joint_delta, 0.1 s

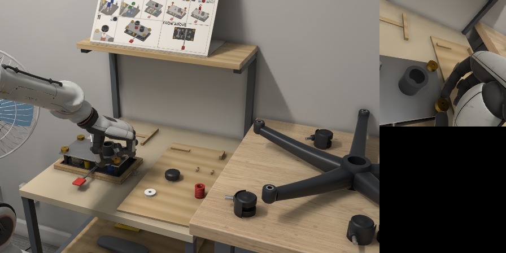R joints 0 -14 134 -49 36 51, 520 -53 59, 3 -2 -100, 86 -51 4, 14, tips 21 41 154, 28 91 157, 9 62 101, -14 58 90, -30 57 80. Torso joints 342. Base. Camera -494 -786 785, 81 39 -44, 43 -90 1

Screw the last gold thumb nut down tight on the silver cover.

R500501500499500501501t503499500i497501499m500500504r499500503l500499504 B500500500
